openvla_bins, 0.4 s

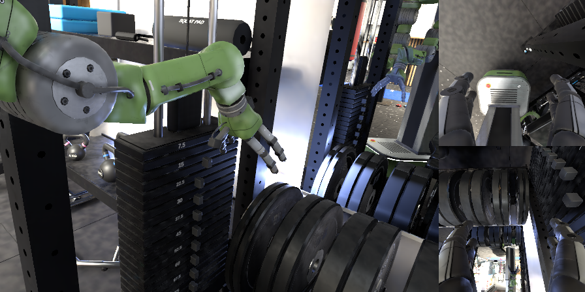R 75 16 751, 31 63 71, -76 -29 58, 126, tips 18 -74 147, 18 74 147, -18 74 147, -18 -74 147. L -486 168 508, -8 93 35, 99 4 10, 126, tips 18 74 147, 18 -74 147, -18 -74 147, -18 74 147. Camera 1045, 7 -93 -36

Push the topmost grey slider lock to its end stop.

127 142 133 128 128 128 255 128 128 128 128 128 128 128 128 128 128 128 128 127 142 133 128 128 128 255 128 128 128 128 128 128 128 128 128 128 128 128
